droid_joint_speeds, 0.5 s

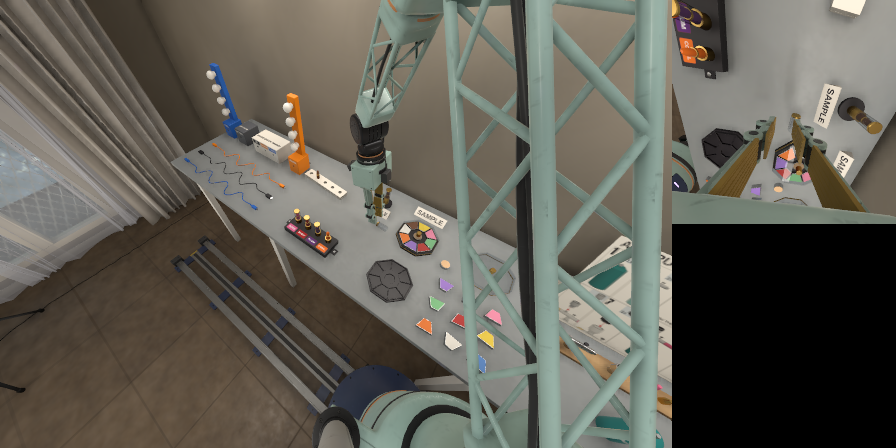R joints -36 43 111 -14 39 148, 595 352 95, -6 -23 -97, 98 -17 -2, 34. Torso joints 146. Base. Camera 46 243 767, 53 27 -81, 45 -89 0

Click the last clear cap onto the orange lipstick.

[0.07, 0.08, -0.04, -0.03, -0.02, 0.09, 0.81, 0.000, 0.000, 0.000, 0.000]
